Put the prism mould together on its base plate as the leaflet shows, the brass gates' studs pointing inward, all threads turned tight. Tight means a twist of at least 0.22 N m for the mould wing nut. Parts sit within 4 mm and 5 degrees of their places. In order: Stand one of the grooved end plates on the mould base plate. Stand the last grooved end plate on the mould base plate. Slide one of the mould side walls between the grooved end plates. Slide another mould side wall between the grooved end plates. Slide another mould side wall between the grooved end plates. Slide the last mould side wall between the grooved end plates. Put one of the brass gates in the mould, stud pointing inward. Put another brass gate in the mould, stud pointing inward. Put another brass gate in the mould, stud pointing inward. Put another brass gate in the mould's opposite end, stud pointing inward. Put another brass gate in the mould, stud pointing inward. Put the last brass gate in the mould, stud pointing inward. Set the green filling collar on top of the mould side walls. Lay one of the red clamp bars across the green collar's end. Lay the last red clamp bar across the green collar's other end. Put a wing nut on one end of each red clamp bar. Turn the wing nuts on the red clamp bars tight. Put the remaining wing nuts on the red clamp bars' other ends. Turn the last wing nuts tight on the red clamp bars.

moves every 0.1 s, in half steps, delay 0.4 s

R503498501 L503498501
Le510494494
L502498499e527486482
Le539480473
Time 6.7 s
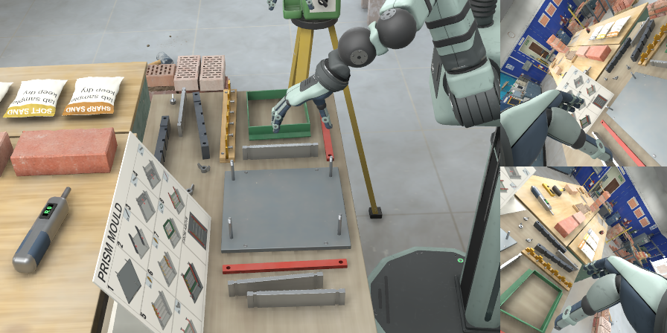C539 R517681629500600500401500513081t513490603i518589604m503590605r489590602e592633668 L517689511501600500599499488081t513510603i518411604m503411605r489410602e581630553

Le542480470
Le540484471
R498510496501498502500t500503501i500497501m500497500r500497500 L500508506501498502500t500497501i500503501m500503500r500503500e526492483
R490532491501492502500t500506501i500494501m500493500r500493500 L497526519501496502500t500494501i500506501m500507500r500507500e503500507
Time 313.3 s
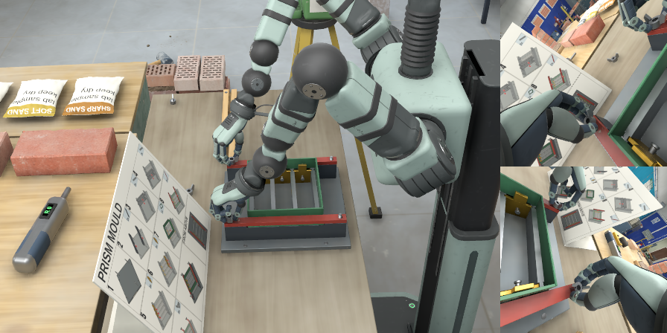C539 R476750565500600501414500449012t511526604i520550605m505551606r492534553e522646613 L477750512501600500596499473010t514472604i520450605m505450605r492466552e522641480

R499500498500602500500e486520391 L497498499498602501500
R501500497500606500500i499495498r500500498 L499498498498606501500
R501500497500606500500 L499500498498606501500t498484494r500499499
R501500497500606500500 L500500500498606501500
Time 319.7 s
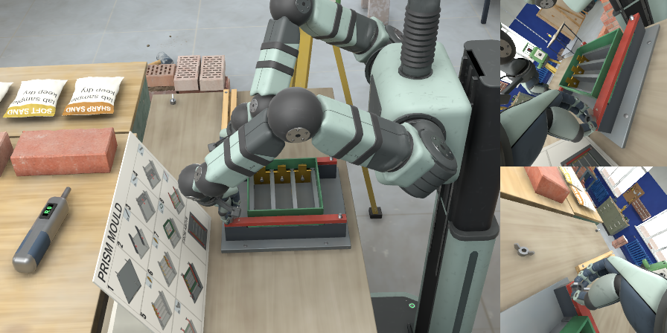C539 R476750565500600500472500596010t510528604i520549605m504551605r492535548e515655571 L477750513499600501450500414010t514471604i520448605m505450605r492466548e511655471

R506462498500462500500t500498500i500502500m500501500 L506460498497462499500t500502500i500500499m500499499
R504472500499444498500t501496500i500505500m500504500r500500502 L504470500499444498500t500504500i500496500m500496500
R501488502499416498500t502496500m501504500r500499504 L501486502499416498500t499505500i500497500m500495500r500500502
R502498504500398500500m501503500r500499505 L499496503499398498500t498504500i500499500m500497500r500500504
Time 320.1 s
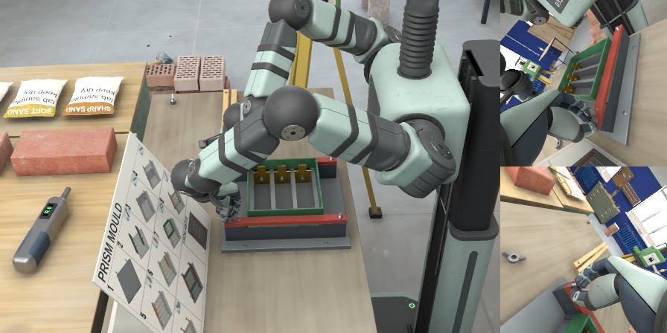C539 R475748565500600500477500597013t510526604i520550605m504552605r492534548e515656569 L476747512500600501446500416013t515472604i520445606m505448606r492466549e510656473

R502498504500394500500i500502501r500500504 L501498502502394499500r500500505
R503498503498392501500r500500503 L503496501503396501500r500500504
R502498504498390501500 L501496502500394500500t499501501r500500503
R500498504500394500500e517492610 L500498506500396500500
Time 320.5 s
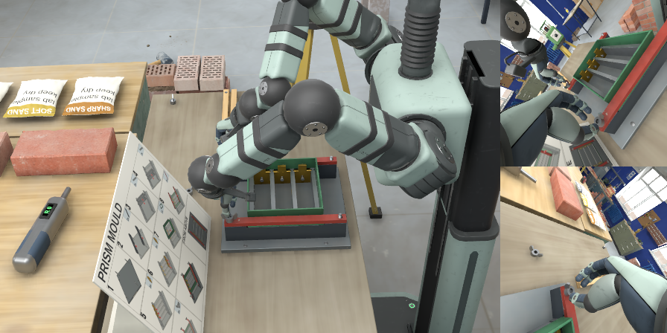C539 R475743564501600500440500580019t511523604i520554605m504555605r492534550e520647576 L477743512500600500483500401019t515475604i520443605m505445605r492467549e518649466

R498500505500396500500e527490582 L500498506500398500500
R499498503498398501500e522496564 L502498504502402499500e505478569
R500494500498398501500 L503498503502402499500e490496560
R500496500498398501500 L503500503502402499500e477508566
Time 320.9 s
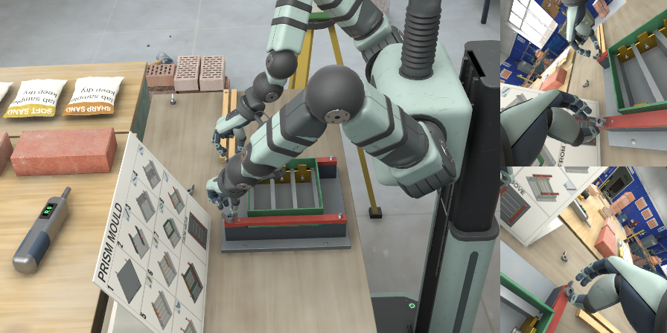C539 R476743564501600500400501503022t512522604i520556605m505556605r492533555e523641596 L477743512501600500565499424022t513478604i520443605m505444605r492467555e526642464

R498500501500394500500 L502500504502398499500e482510598
R499500503500392500500 L500500504502394499500
R502500504500392500500 L502502504499394498500
R503500501500390500500 L504502500499392498500
